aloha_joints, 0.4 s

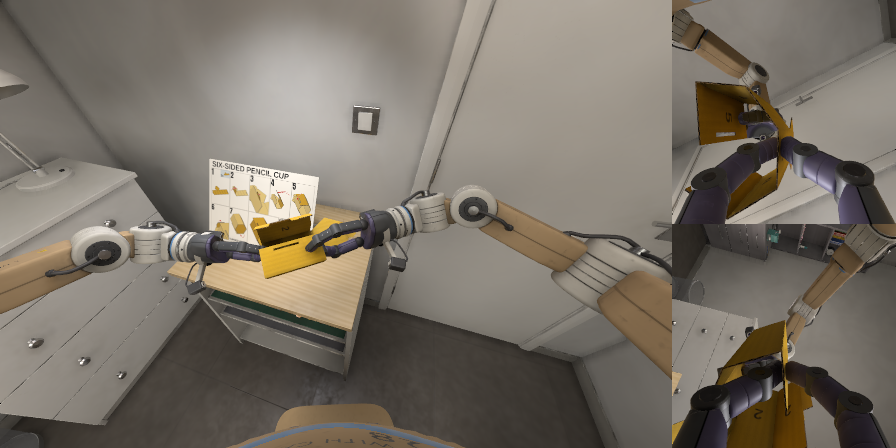R joints 61 29 -64 91 -41 42 40, 350 27 358, -31 95 -5, -21 -2 98, 0, tips 0 -5 145, 0 6 146. L joints 60 54 -77 94 -22 53 28, 378 119 309, -10 -99 -5, 42 1 -91, 0, tips 0 3 145, 0 -8 146. Torso joints 586. Camera 100 -2 660, 72 -2 -70, -3 -100 0
[1.042, 0.940, -1.344, 1.637, -0.376, 0.931, 0.496, 0.00, 0.000, 0.003, 0.145, 0.000, -0.008, 0.146, 1.070, 0.507, -1.114, 1.581, -0.722, 0.734, 0.693, 0.00, 0.000, -0.005, 0.145, 0.000, 0.006, 0.146, 0.586]

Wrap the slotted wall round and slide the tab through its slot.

[1.042, 0.941, -1.344, 1.636, -0.376, 0.933, 0.495, 0.00, 0.000, -0.017, 0.134, 0.000, 0.026, 0.122, 1.113, 0.511, -1.134, 1.590, -0.683, 0.739, 0.523, 0.00, 0.000, 0.017, 0.131, 0.000, -0.028, 0.123, 0.586]
